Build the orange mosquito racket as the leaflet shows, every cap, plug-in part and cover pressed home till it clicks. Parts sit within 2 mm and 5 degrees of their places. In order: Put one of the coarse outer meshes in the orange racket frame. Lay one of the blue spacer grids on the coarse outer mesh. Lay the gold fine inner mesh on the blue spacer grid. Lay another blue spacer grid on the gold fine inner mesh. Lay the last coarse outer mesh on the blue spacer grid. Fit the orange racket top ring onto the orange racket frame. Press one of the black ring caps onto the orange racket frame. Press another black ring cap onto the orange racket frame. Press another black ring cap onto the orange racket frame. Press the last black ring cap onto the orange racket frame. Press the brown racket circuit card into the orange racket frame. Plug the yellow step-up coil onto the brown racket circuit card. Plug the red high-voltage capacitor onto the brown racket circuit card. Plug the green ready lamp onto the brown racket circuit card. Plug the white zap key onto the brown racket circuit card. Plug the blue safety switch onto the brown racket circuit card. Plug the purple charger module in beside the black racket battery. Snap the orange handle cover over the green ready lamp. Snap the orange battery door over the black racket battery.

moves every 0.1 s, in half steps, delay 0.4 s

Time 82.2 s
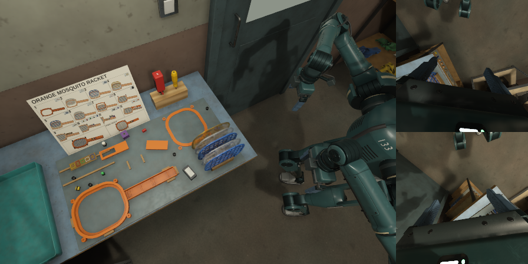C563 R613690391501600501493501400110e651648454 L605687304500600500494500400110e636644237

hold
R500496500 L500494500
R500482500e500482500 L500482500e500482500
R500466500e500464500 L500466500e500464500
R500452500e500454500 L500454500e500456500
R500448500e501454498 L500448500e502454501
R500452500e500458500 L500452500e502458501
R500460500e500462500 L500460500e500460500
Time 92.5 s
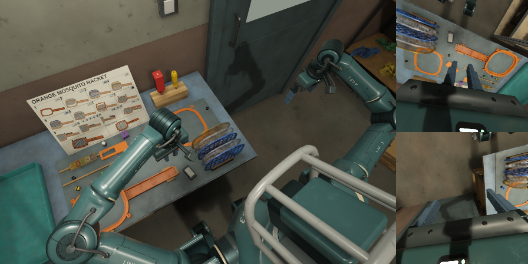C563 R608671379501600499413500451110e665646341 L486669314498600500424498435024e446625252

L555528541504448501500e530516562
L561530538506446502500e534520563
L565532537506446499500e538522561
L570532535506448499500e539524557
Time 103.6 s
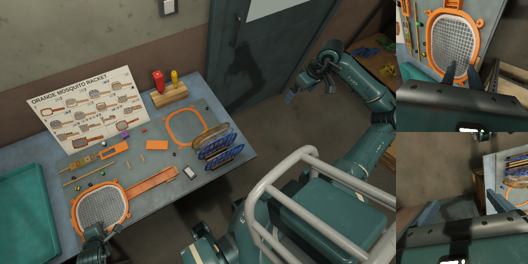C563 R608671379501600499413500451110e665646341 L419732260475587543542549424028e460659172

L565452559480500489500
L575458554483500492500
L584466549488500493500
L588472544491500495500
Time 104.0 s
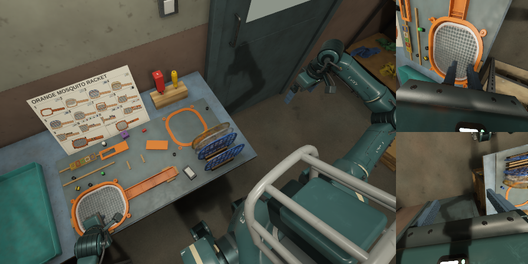C563 R608671379501600499413500451110e665646341 L422726267480592534545540420024e453659179

L590474544492500497500
Re500500500 L592474545492500497500e469492585
L592474545494500495500
L590474544492500494500
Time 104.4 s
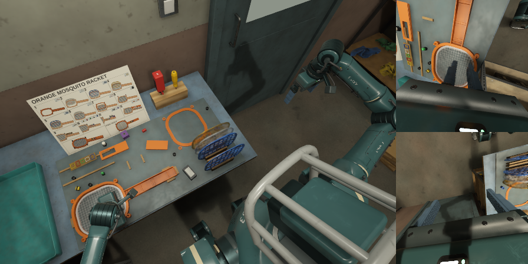C563 R608671379501600499413500451110e665646341 L437716280486597522547526416024e443660193

L590476541492500494500
L590474544492500497500
L590474544492500497500
L593474543494500495500e517476618
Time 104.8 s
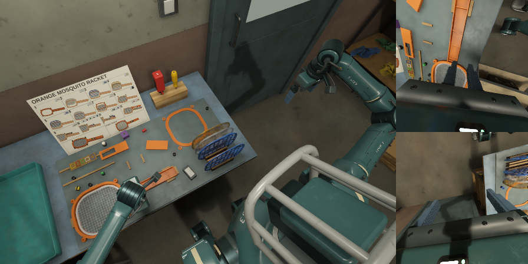C563 R608671379501600499413500451110e665646341 L457710291489598517548520415024e436659212

L592474542494500495500e526474612
L590472544494500495500e536474610
L590474544494500495500
L590476544494500495500
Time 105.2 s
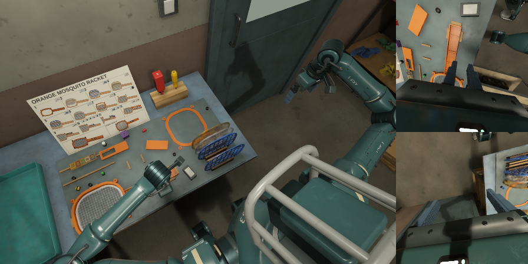C563 R608671379501600499413500451110e665646341 L477705301492599511549514414024e434656237

L587482541494500495500
L585486541
L580492541497500498500
L577498538
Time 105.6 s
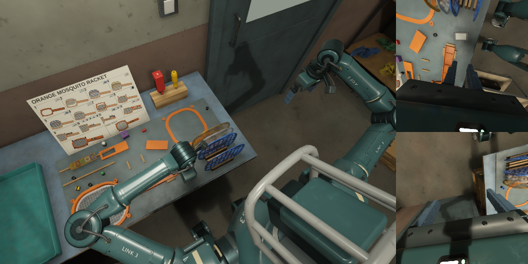C563 R608671379501600499413500451110e665646341 L497699311496600506549507413024e441651261

L573502537
L568506536
L564508535498502499500
L561510533
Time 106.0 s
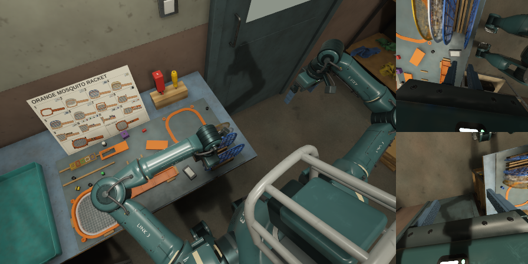C563 R608671379501600499413500451110e665646341 L516695320498600502550503413024e454648280

L550508527501500498500
L536506519
L518502509
hold
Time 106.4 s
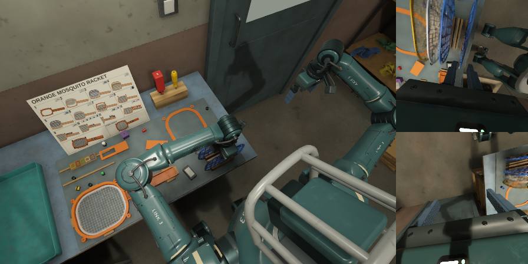C563 R608671379501600499413500451110e665646341 L531696329498600501549502413024e467648292

hold
hold
hold
L500512500
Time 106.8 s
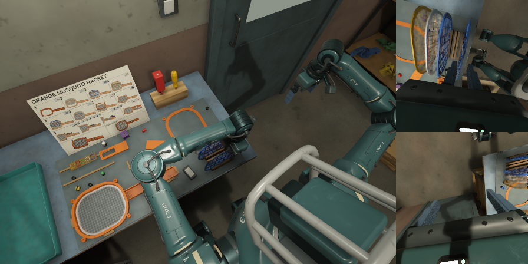C563 R608671379501600499413500451110e665646341 L539698333499600501549502413024e474648297

L500522500
L499524502
L499522502
L500520500
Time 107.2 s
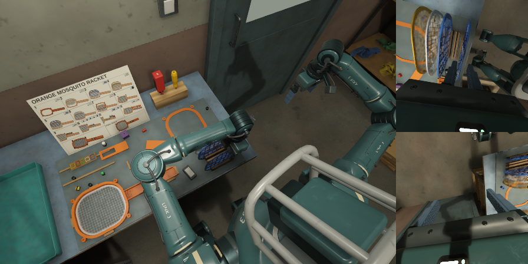C563 R608671379501600499413500451110e665646341 L539698333499600502549502413024e474648297

L500516500
L500510500
hold
hold
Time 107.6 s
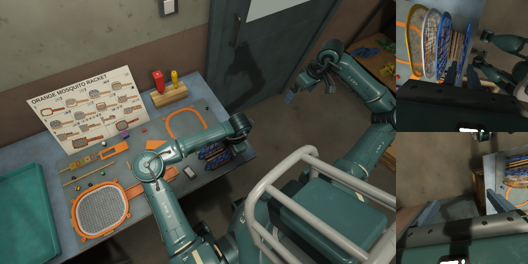C563 R608671379501600499413500451110e665646341 L539703334499600502549502413024e474650297

L500500500500500500476
hold
hold
hold
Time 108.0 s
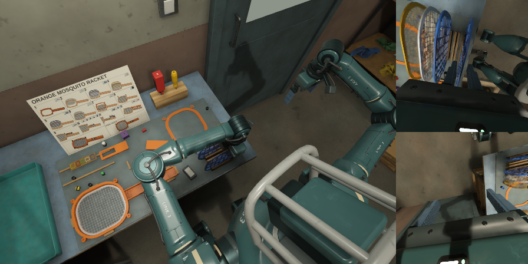C563 R608671379501600499413500451110e665646341 L539705334499600502549502413024e474652297

hold
hold
hold
hold
